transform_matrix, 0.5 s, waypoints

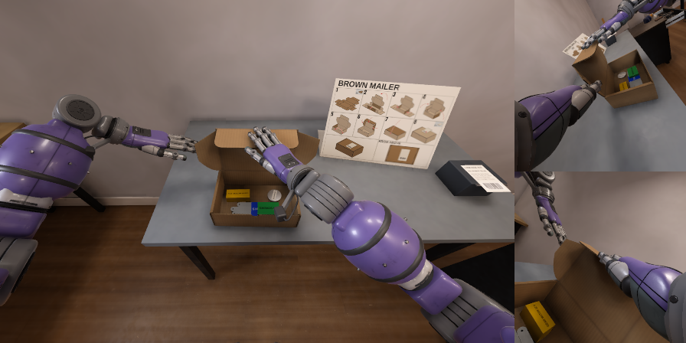R 487 -22 988, 50 25 -83, 74 38 56, 31, tips 56 104 75, 27 144 96, 4 155 100, -18 146 95. L 513 267 971, 3 -6 -100, -39 92 -6, 30, tips 55 -104 74, 25 -144 96, 4 -154 102, -17 -145 97. Base. Head 0 49. Camera 136 0 1372, 66 0 -75, 0 -100 0
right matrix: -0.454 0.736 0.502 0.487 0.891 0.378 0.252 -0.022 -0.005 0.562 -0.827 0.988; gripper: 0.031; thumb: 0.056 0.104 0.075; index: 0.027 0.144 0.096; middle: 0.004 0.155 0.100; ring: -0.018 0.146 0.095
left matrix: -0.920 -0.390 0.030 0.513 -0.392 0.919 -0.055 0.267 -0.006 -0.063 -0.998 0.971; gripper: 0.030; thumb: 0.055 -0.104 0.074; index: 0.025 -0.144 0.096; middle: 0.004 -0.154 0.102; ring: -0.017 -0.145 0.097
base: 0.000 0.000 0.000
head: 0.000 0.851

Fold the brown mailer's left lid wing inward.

right matrix: -0.451 0.758 0.471 0.487 0.893 0.382 0.240 -0.023 0.002 0.529 -0.849 0.980; gripper: 0.015; thumb: 0.055 0.104 0.074; index: 0.026 0.137 0.102; middle: 0.004 0.149 0.107; ring: -0.018 0.139 0.103
left matrix: -0.845 -0.526 0.096 0.467 -0.535 0.832 -0.148 0.231 -0.002 -0.177 -0.984 0.960; gripper: 0.029; index: 0.030 -0.141 0.099; middle: 0.004 -0.153 0.102
